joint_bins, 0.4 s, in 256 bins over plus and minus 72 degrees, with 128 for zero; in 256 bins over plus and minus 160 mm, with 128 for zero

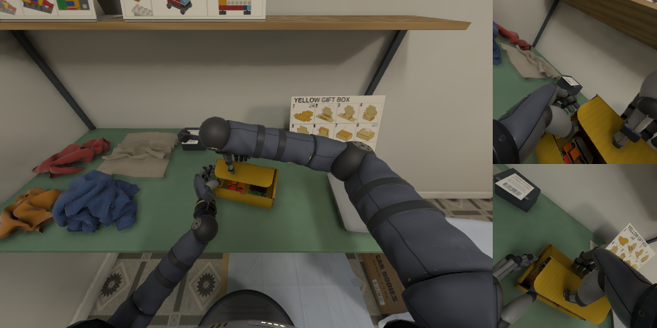R joints 80 6 -79 96 44 -110 90, 524 38 169, -3 -9 -100, 97 -25 0, 45, tips 16 17 124, 22 77 125, 4 77 125, -13 77 121, -27 79 109. L joints 1 16 -35 119 -54 -54 137, 539 109 114, 86 -47 -22, -50 -85 -14, 22, tips 16 -29 124, 21 -66 125, 4 -66 125, -13 -65 122, -28 -66 109. Torso joints 660. Base. Head 0 46. Camera 131 0 574, 70 0 -72, 0 -100 0

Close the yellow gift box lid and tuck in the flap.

128 128 128 128 128 128 128 120 128 128 128 127 128 129 128 128 128 128 128 128 128 128 128 122 157 134 154 163 125 111 190 128 148 128 128 108 128 128 110 128 128 108 128 127 109 127 128 128 128 128 128 128
